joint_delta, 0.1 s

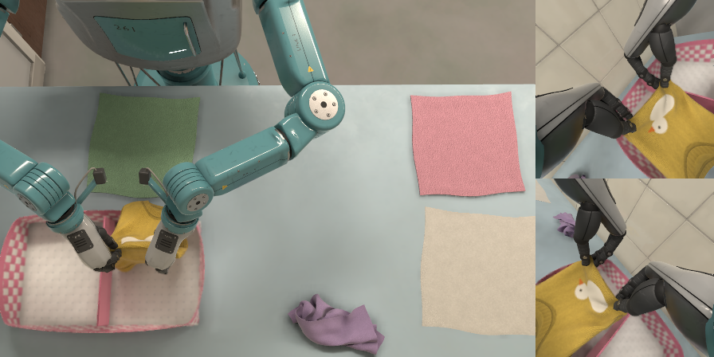R joints 91 25 -74 87 62 -69 44, 613 -48 958, -5 12 -99, 94 35 0, 0, tips 16 38 125, 20 52 126, 6 52 126. L joints 88 25 -70 88 59 -72 43, 614 53 959, -4 -11 -99, -94 34 0, 1, tips 16 -37 125, 21 -54 126, 2 -52 125. Torso joints 241. Base. Camera 725 262 2042, -23 0 -97, -1 100 0

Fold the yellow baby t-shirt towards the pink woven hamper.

R490481498446496526468500t503535483i499478489m499487492 L491480497444496529469499t504465483i498522489m502511494
